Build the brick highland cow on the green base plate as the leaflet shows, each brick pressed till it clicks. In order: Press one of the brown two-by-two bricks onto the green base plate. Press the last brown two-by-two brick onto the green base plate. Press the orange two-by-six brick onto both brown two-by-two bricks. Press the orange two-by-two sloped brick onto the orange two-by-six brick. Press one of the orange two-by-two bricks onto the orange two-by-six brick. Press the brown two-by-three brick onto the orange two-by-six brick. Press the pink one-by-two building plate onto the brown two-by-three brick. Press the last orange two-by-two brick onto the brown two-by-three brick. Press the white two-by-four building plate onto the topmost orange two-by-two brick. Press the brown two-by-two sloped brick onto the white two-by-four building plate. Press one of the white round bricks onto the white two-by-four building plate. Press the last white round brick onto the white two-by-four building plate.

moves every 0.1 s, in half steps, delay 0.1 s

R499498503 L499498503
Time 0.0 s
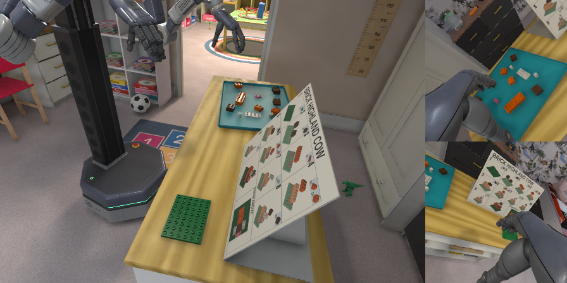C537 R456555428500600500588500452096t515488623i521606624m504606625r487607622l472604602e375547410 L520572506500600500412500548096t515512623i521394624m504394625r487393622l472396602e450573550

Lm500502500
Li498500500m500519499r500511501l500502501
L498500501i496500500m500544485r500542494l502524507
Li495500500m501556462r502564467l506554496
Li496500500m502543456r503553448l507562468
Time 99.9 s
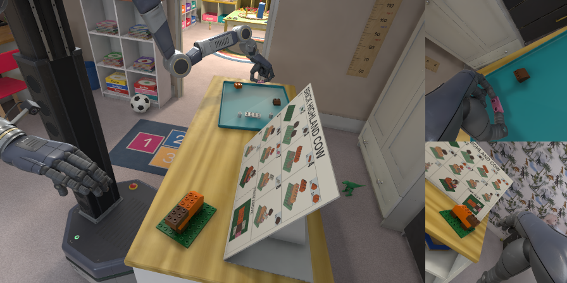C537 R441595333542590486589456486096t515488623i521606624m504606625r487607622l472604602e335514329 L564612515500600500400500491016t517475607i517433608m506455562r490458556l478458551e472582481

B510473500
B511469500
B508476500
B503489500
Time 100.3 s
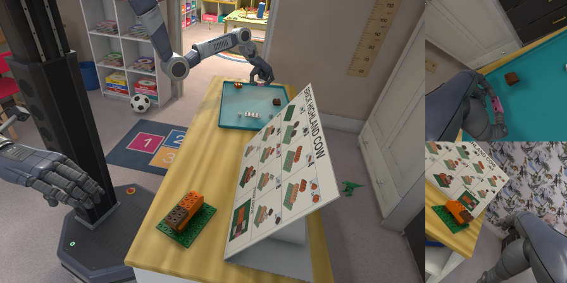C537 R439595321542590486589457486096t515488623i521606624m504606625r487607622l472604602e333514317 L562612502500600500400500491016t517475607i517433608m506455562r490457555l478458551e469582469

hold
hold
R502496510
hold
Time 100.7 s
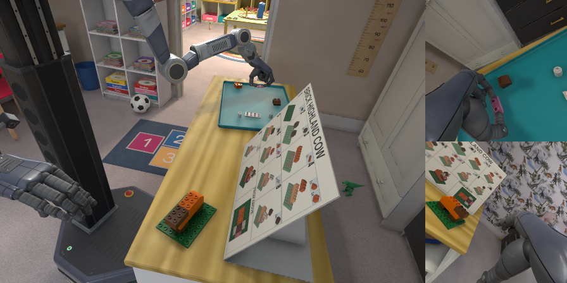C537 R439594322542590486589456486096t515488623i521606624m504606625r487607622l472604602e333514317 L561612503500600499400500491016t517475607i517433608m506455562r490457555l478458551e469582469

hold
hold
hold
hold
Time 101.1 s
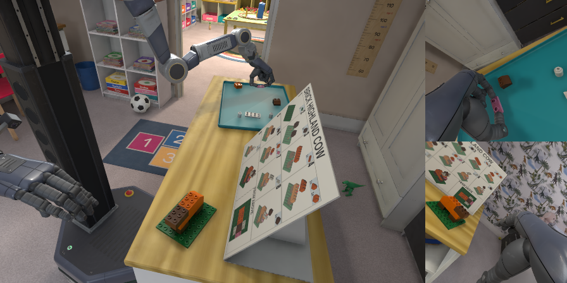C537 R439595320542590486589456486096t515488623i521606624m504606625r487607622l472604602e333514316 L561612501500600500400500491016t517475607i517433608m506455562r490457555l478458551e469582469

hold
L495492493
L491482480500502500500
L483482460500506500500
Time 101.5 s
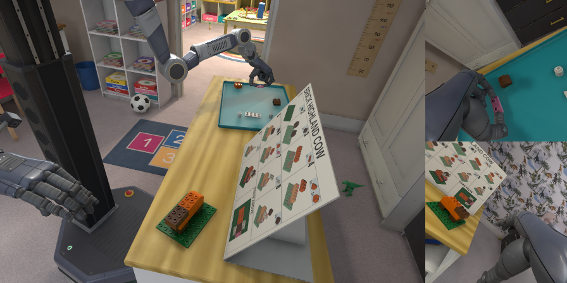C537 R439595321542590486589456486096t515488623i521606624m504606625r487607622l472604602e333514316 L561611501500600500400500491016t517475607i517433608m506455562r490457555l478458551e469583468

L473488442500508500500t499495497
L463494424500508500500
L459496411500508500500
L457496405498510501500
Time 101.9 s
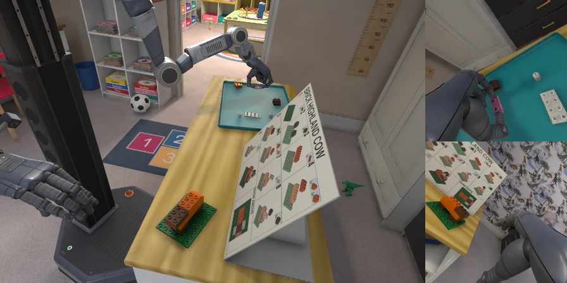C537 R439595320542590486589456486096t515488623i521606624m504606625r487607622l472604602e333514316 L554609487500600500400500497016t517475607i517433608m506455562r490457555l478458551e460586463

L456496403498512501500
L455498402498512501500
L455498402498512501500
L456498403497510499500
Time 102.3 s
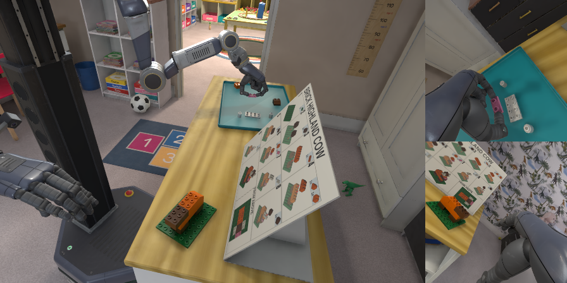C537 R439595320542590486589456486096t515488623i521606624m504606625r487607622l472604602e333514316 L545608464500600500400500505016t517475607i517433608m506455562r490457555l478458551e448589459

L455498406500510500500
L456496403500512500500
L456498403498512501500
L456498403498510501500
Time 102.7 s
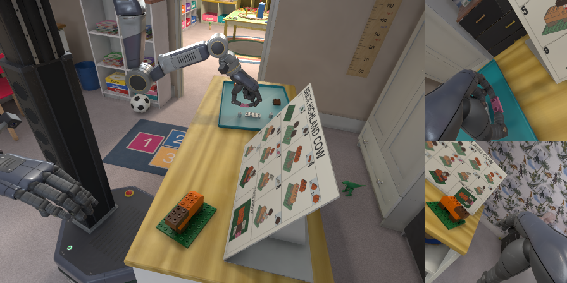C537 R439595320542590486589456486096t515488623i521606624m504606625r487607622l472604602e333514316 L535607443501600500401501514016t517475607i517433608m506455562r490457555l478458551e440589459

L456496403498510501500
L456498403498512501500
L456498403498512501500
L456496403498510501500
